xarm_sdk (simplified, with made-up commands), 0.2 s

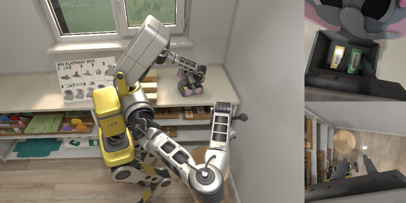R 372 -289 216, 21 0 -98, 0 -100 0, 46. L 571 312 37, 3 43 -90, 100 -7 0, 39. Base. Camera -55 -677 923, 21 71 -67, 94 -33 -5
right.set_servo_cartesian([372.2, -289.5, 215.7, -180.0, -12.0, 0.2])
right.set_gripper_position(359)
left.set_servo_cartesian([571.0, 312.3, 36.7, -179.8, -25.7, 85.7])
left.set_gripper_position(300)
base.move(0.0, 0.0, 0.0)

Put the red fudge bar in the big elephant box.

left.set_servo_cartesian([571.0, 312.3, 43.8, -180.1, -25.9, 85.9])
left.set_gripper_position(339)
base.move(0.0, 0.1, 0.0)
